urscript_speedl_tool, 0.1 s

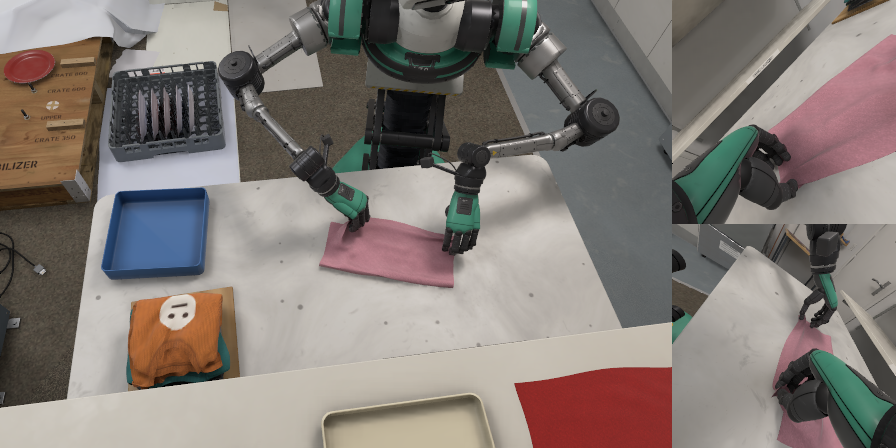R 58 1078 700, 1 100 -1, 97 -1 -25, 0, tips 14 47 120, 21 58 124, 4 57 124, -12 54 122, -28 56 110. L 293 1075 631, -2 99 -10, 17 10 98, 27, tips 15 -26 124, 21 -68 125, 4 -70 125, -13 -67 122, -28 -69 109. Base. Camera 1093, 1 85 53, 100 -2 0

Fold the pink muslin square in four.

speedl(in_tool([0.000, 0.000, 0.000, 0.00, 0.00, 0.00]), a=5) # right
rq_move(255) # right
set_thumb([0.000, 0.000, 0.000]) # right
set_index([0.000, 0.000, 0.000]) # right
set_middle([0.000, 0.000, 0.000]) # right
set_ring([0.000, 0.000, 0.000]) # right
set_little([0.000, 0.000, 0.000]) # right
speedl(in_tool([0.000, 0.000, 0.000, 0.00, 0.00, 0.00]), a=5) # left
rq_move(201) # left
set_thumb([0.000, 0.000, 0.000]) # left
set_index([0.000, 0.000, 0.000]) # left
set_middle([0.000, 0.000, 0.000]) # left
set_ring([0.000, 0.018, 0.000]) # left
set_little([-0.001, 0.015, 0.000]) # left
set_base([0.000, 0.000, 0.00])
